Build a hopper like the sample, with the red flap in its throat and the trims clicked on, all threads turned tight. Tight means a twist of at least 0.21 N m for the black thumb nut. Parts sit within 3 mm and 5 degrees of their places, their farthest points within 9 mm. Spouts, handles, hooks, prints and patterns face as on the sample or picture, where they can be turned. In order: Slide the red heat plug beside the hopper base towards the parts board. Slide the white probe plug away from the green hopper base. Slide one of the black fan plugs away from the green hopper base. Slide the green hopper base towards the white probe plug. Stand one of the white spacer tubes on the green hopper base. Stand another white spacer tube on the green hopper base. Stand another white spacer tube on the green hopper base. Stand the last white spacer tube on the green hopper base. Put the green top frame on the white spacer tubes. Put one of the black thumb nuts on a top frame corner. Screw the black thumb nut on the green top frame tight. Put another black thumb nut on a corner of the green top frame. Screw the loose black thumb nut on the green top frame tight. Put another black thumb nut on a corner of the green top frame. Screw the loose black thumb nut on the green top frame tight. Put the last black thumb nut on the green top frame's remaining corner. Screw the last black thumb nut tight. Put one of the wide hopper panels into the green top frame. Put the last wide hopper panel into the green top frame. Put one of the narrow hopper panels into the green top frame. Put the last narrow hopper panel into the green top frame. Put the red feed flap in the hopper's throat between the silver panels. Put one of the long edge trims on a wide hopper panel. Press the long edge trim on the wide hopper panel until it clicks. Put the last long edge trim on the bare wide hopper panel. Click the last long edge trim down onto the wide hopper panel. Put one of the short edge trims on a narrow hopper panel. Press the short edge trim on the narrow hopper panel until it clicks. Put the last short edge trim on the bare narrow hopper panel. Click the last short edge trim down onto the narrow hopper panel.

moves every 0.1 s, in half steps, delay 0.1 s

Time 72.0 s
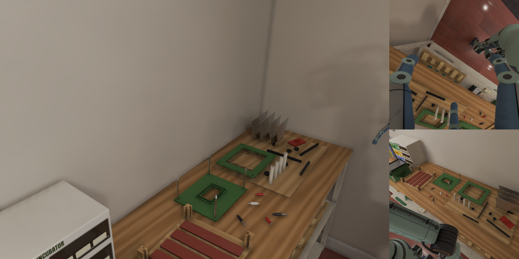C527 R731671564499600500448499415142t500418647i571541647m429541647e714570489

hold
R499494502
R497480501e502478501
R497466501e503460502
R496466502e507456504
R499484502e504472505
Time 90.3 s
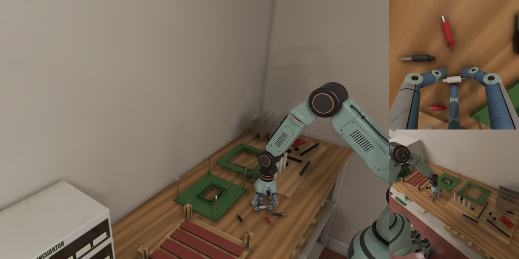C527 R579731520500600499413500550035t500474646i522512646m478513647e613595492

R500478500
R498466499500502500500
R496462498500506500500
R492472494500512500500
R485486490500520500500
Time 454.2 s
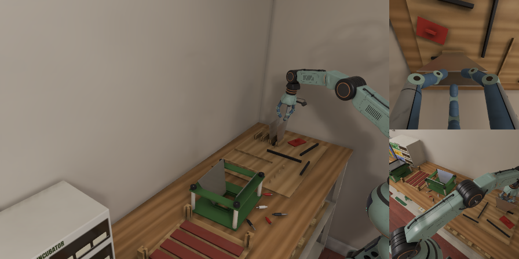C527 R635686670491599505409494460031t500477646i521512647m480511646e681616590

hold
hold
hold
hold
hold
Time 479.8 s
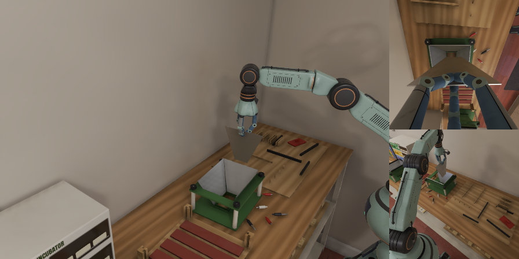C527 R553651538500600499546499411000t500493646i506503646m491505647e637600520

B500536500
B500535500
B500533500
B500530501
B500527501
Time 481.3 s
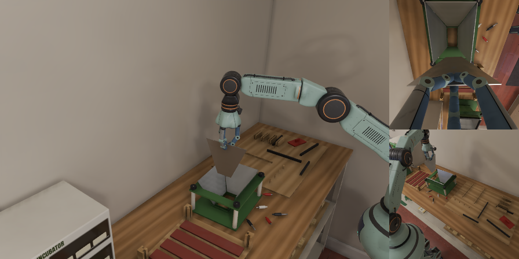C527 R534651513500600499546499411000t500493646i506503646m491505647e618600495

hold
R499518502
R498542504
R497568505
R496584507
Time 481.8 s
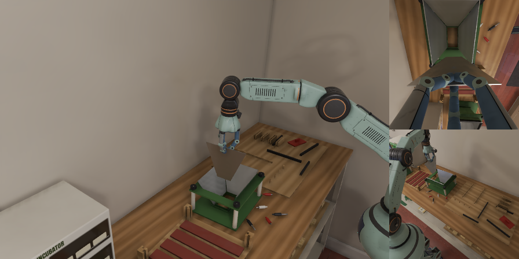C527 R534657513500600499546499411000t500493646i506503646m491505647e618600495

R496594509
R496590509
R496572507
R498550504500502500500
R500526500
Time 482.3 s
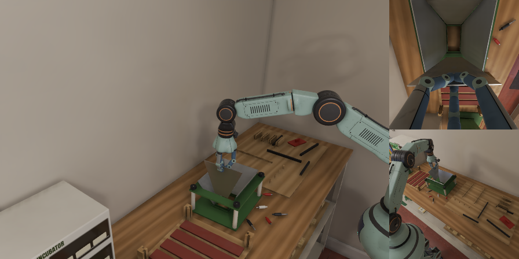C527 R532681515500600499545499411000t500493646i506503646m491505647e616604497

R500508500
hold
hold
hold
hold
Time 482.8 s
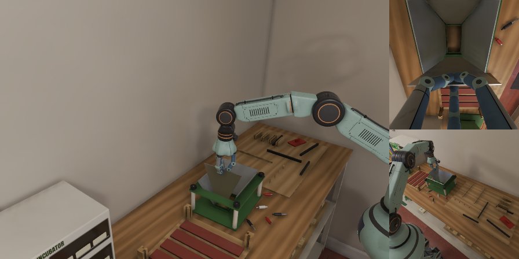C527 R532682515500600499545499411000t500493646i506503646m491505647e616605497

hold
R500514500
R500528500
R499536502
R499536502
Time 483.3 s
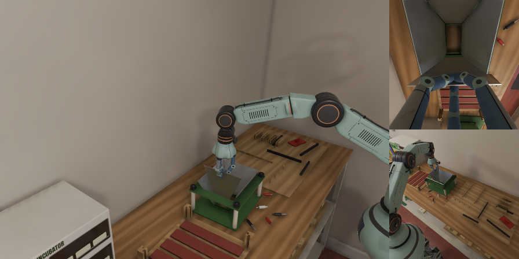C527 R532687515500600499545499411000t500493646i506503646m491505647e615606497

R502534501
R500528500501502498500
R500522500
R500518500500500500500
R500518500
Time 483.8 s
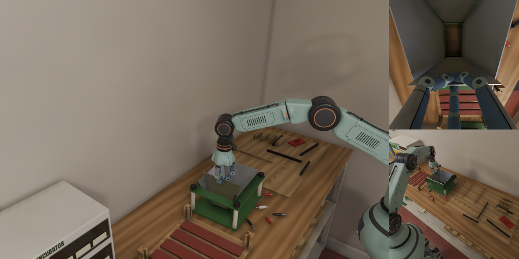C527 R532694515501600499544499410000t500493646i506503646m491505647e613609498

R500516500
R500510500
hold
hold
hold
hold
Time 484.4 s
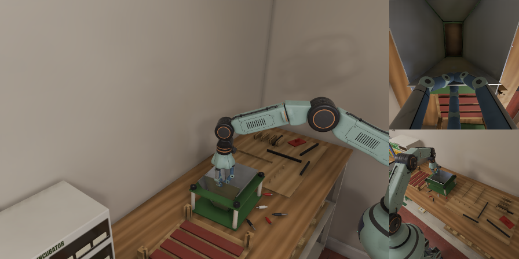C527 R532697515501600499544499410000t500493646i506503646m491505647e613610498

R498500495
R493502487
R487504480
R485506477
R485508477
R487508478
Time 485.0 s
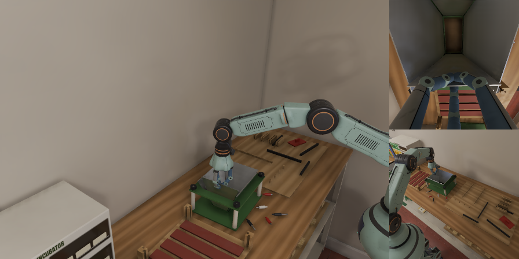C527 R530697512501600499544499410000t500493646i506502646m491505647e611612496

R487510480
R490510484
R495508488
R496506494
hold
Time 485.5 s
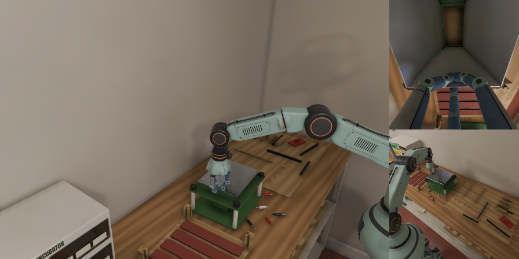C527 R527699507501600499544499410001t500493646i507501646m490505647e609616493

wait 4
Rt500508496i488496494m513493492
Rt500498499i498501498m504498496
Rt500488500i509508500m494504499
Rt500486501i513510501m490506500
Rt500488501i514511502m489507501
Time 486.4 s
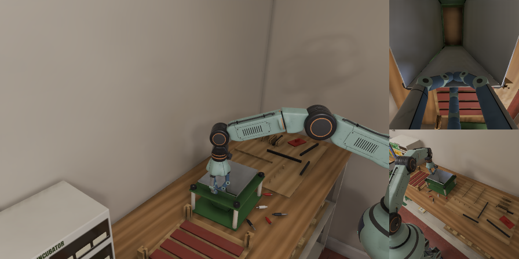C527 R527699506501600499544499410011t500485646i511504645m488507646e609616493

Rm494504501
Rt500498500i503502501m498501500
Ri499500500
R497492496
R495478493
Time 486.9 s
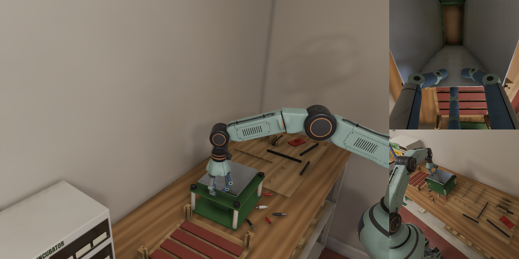C527 R527699506501600499544499410031t500476647i521512647m480511647e609616493

R494462490
R496454491
R496442494
R502428496
R513422509498508499500
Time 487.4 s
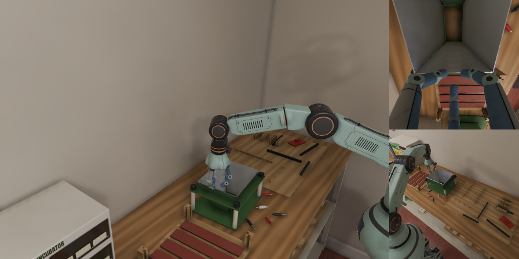C527 R526687504501600499544499410031t500476647i520512647m480511647e610613492

R530426529500524500500
R546454547500540500500
R557488564502554501500
R560516572503560499500
R562524573501562498500
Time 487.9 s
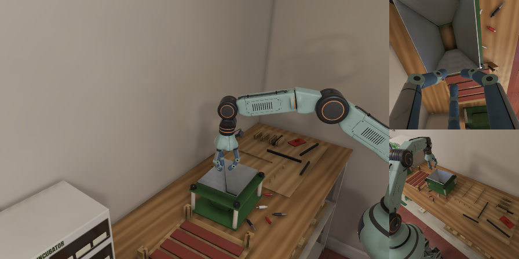C527 R537675516500600500512500401031t500476647i520512647m480511647e621597498

R562524573502562501500
R562522573502562501500
R563522576502564501500
R562524573502562501500
R560524572502560501500
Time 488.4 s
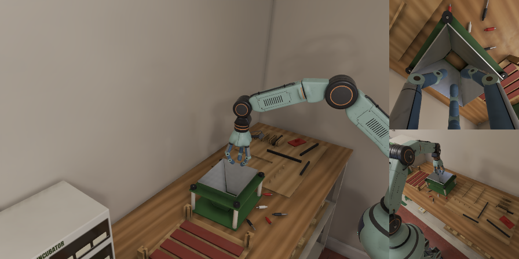C527 R553682537500600501453500412031t500476647i520512647m480511647e630590506

R562524573502562501500
R562522573501562503500
R562522573501562503500
R560522572501562503500
R560524572501562503500
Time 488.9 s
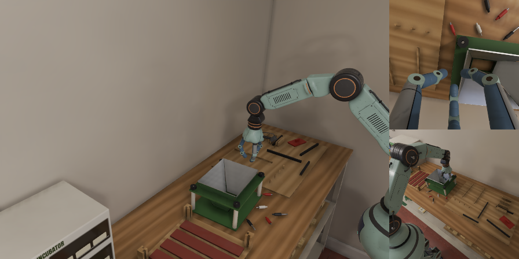C527 R570688557498600502411499453031t500476647i520512647m480511647e638588515

R562524573502562501500
R561524575501560503500
R561524575501562503500
R562522573499562502500
R562522573501562503500
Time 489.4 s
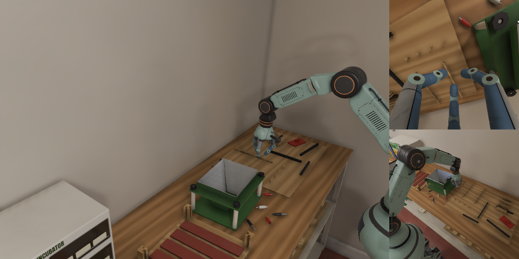C527 R587695578498600503401497511031t500476647i520512647m480511647e644590525

R562524573500562504500
R562524573500562504500
R560522572501560503500
R562522573500562504500
R562524573500562504500
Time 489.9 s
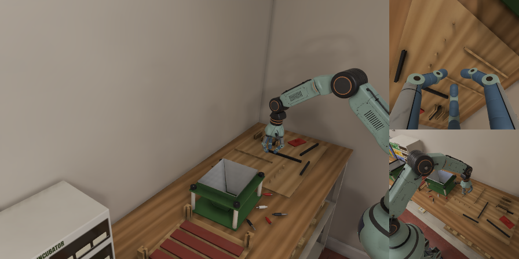C527 R602700596496600504420495560031t500476647i520512647m480511647e649593534

R561524575500562504500
R561524575500562504500
R564524574500562504500
R562524573500562504500
R560522572499562506500
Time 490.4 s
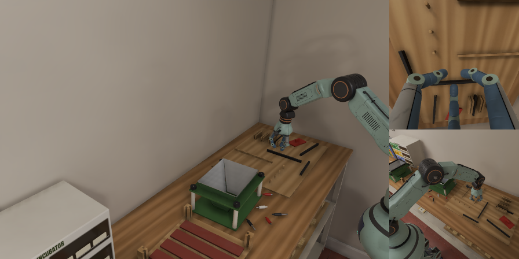C527 R620708619495600505474493596031t500476647i520512647m480511647e658604549

R562524573499562506500
R560524572500560504500
R557522569500558504500
R551518559500550504500
R538514544500538504500
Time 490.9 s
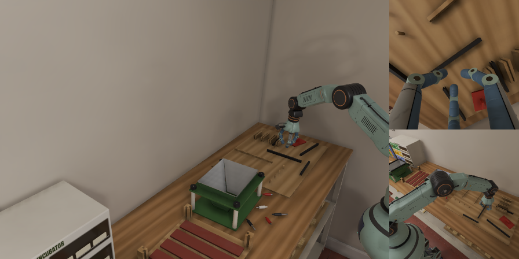C527 R637714638494600507531495595031t500476647i520512647m480511647e666618559

R522510527501524503500
R508504511
hold
hold
hold
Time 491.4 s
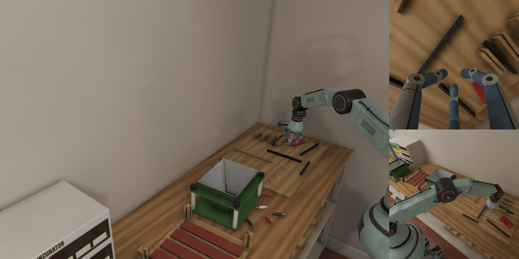C527 R641715643493599508544496590031t500476647i520512647m480511647e668621561

B500498500
B500493500
B500487500
B500481499
B500475499
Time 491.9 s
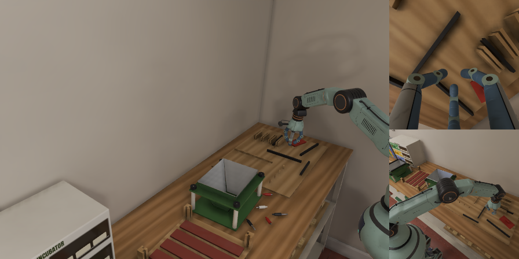C527 R644715647493599508544496590031t500476647i520512647m480511647e671621565

B500471499
B500467499
B500467499
B500467499
B500468499
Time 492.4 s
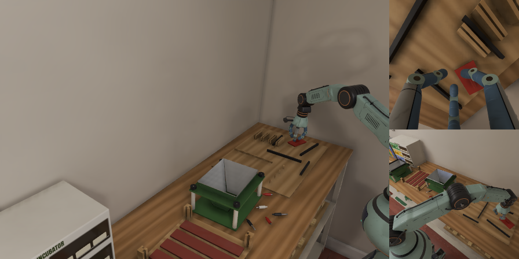C527 R655715662493599508545496589031t500476647i520512647m480511647e681621579

B500472499
B500477499
B500482499
B500489499
hold
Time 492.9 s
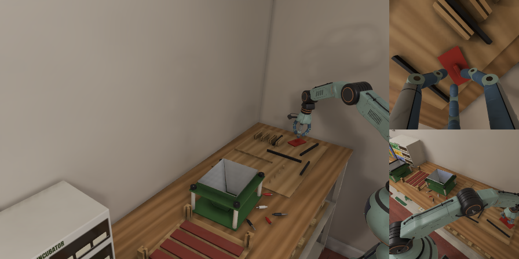C527 R663715672493599508545496589031t500476647i520512647m480511647e689621589

hold
hold
hold
hold
hold
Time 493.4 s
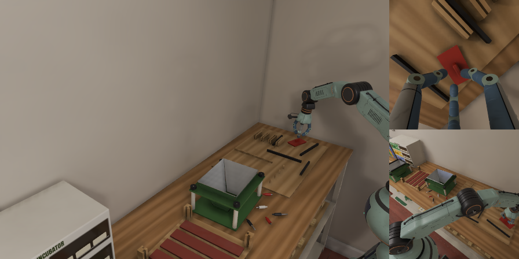C527 R662715671493599508545496589031t500476647i520512647m480511647e689621589

hold
hold
hold
hold
R502516505500502500500t500498500i502501500m498502500
R504532511
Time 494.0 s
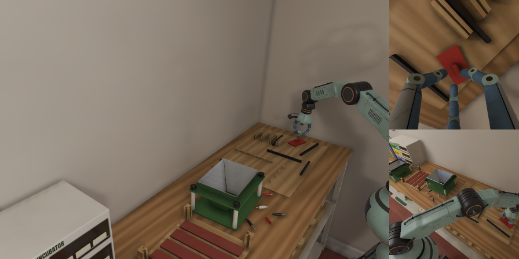C527 R663716672493599508545496589031t500476647i520512647m479512647e689623589

R504538511500502500500t500498500i502501500
R501534507
R501532503
R500530500
R500516500
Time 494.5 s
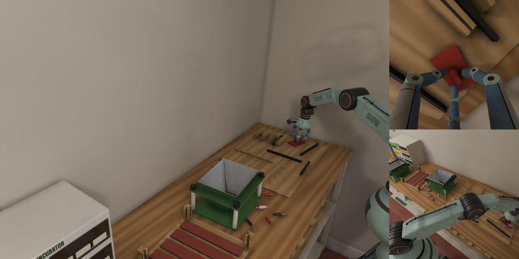C527 R663726673493599508546496589035t500474647i522513647m478513647e689630591

R500506500
hold
hold
Rt500505500i496497500m504497500
hold
Rt500505500i495497500m504497500
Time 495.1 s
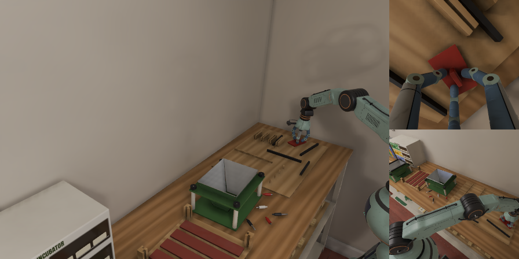C527 R663727673493599508546496589029t500478647i520511647m480511647e689631591

Rt500505500i495498500m504497500
Rt500505500i495498500m504498500
Rt500505500i495497500m505498500
Rt500505500i495497500m505498500
Rt500505500i499499500m505497500
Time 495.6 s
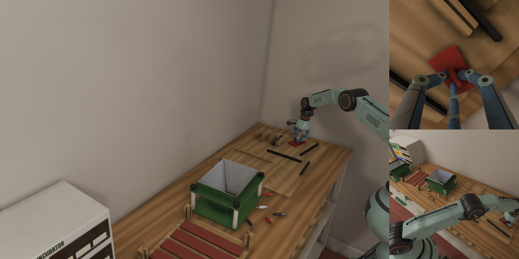C527 R663726673493599508546496589016t500485647i514508647m486508647e689631591

Rt500500499m505497499
Rt500499499m506497499
Ri499499499m506497500
hold
Rt500502499i494497497m504498497
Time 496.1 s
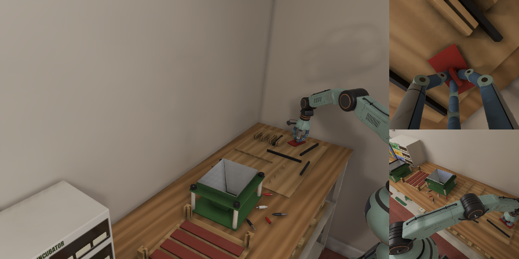C527 R663726673493599508546496589013t500485646i516508648m491505648e689630591

Rt500506498i489495495m508496494
Rt500510496i484492492m513494491
Rt500509496i484492492m513494492
R500496500t500508496i484491491m512496493
R500482500
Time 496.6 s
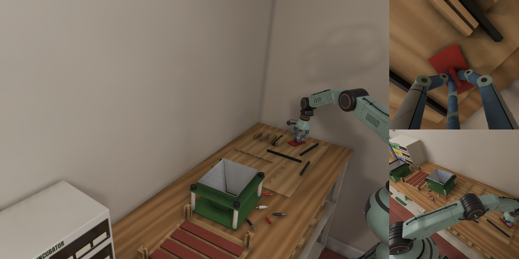C527 R663726673493599508546496589006t500489645i513507647m493500645e689630591

R498468499m512498494
R492462489
R480464477500498500500
R462468455500496500500
R445474435498494499500
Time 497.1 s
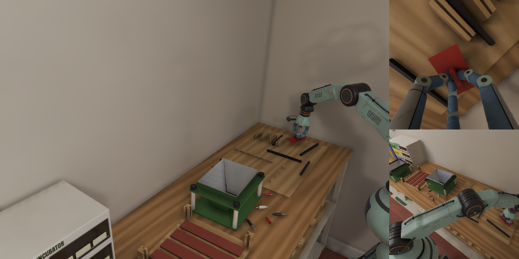C527 R659718668493599508545496589006t500489645i513507647m493500645e686620587

R434474421498494499500
R431474417500494500500
R431474417500492500500m512499494
R429474417498492499500
R429474417498492499500
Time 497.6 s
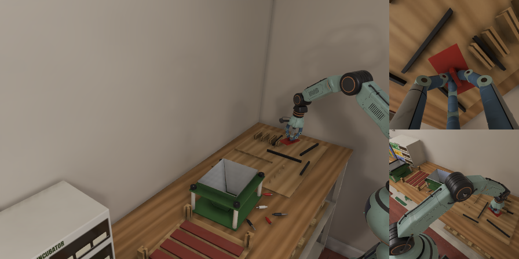C527 R640711646493599508539495592006t500489645i513507647m493500645e677603575

R430476419497494501500
R432476420497494501500
R431474417500494500500i485490491m513500494
R430474419500494500500
R430474419498492499500
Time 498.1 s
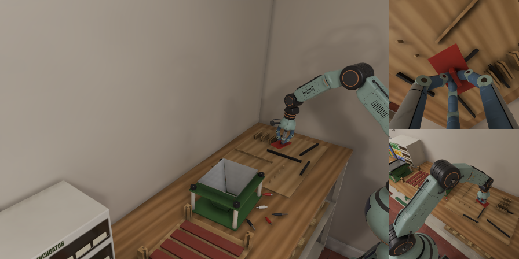C527 R621704623493599508533495594006t500489645i514507647m493501645e669593561

R431476417497492501500
R431476417499494502500
R430474419500494500500
R430474419498492499500
R429474418499492502500
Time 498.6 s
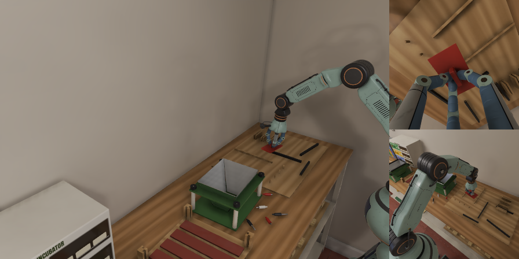C527 R602697600493600507527496596006t500489645i514507647m493501645e662588549

R429476417499494502500m513501494
R431476417500494500500
R431474417500492500500
R431474417497492501500
R431474417497492501500
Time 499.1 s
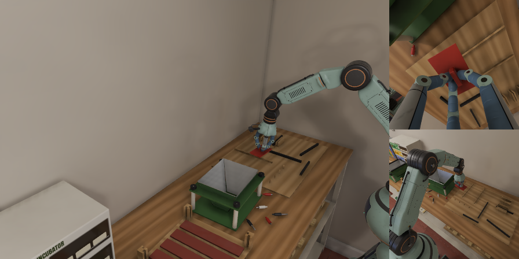C527 R583690577492600506520496598006t500489645i514507647m493501645e655587538

R430476419500494500500
R430476419500494500500
R430476419499492502500
R431474417499492502500
R431476417500494500500
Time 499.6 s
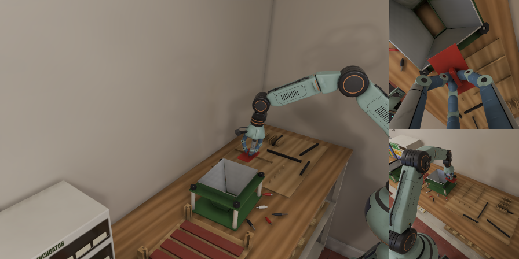C527 R564683554492600505513496599006t500489645i514507647m493501645e647591527

R430476419500494500500t500506497i484489491m513502495
R430476419499492502500
R432482420499492502500i484492491m511496493
R439510428500494500500
R450544442500496500500
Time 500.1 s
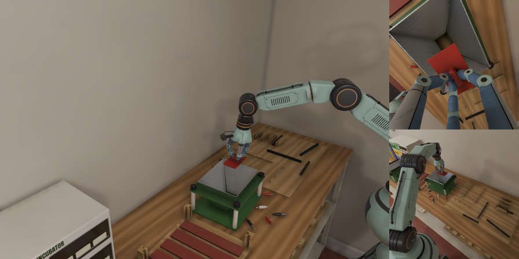C527 R546679533492600505507495600006t500489645i514507647m493500645e636603518

R470578465
R490600488
R500606500
R501602503
R501578503
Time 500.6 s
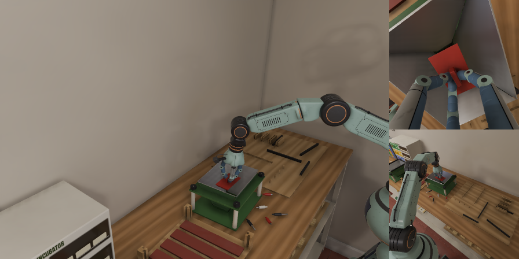C527 R542705528492600505506496600006t500489645i513507647m493500644e629615516

R502556501i485491492m512498494
R502528501
R500508500
R500500500
hold
hold
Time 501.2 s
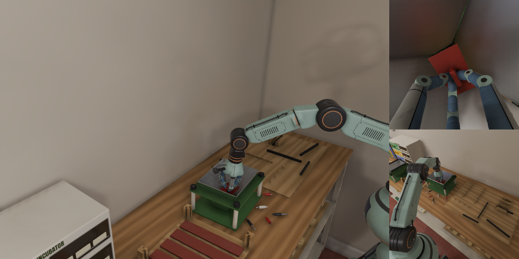C527 R542713528492600505506496600006t500489645i513507647m493500645e628619517

R502516501500496500500
R501532503497492501500
R501540503497490501500
R501538503498492499500t500507496i486490491
R502530501
